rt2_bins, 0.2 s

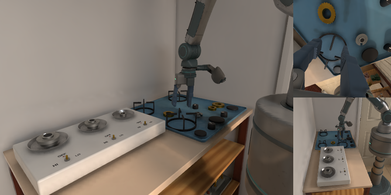R 524 -32 93, 0 0 -100, -51 -86 0, 56. Base. Camera -102 596 387, 81 -51 -28, -54 -84 -3

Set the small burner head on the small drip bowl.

0 123 98 124 128 128 119 97 128 128 128
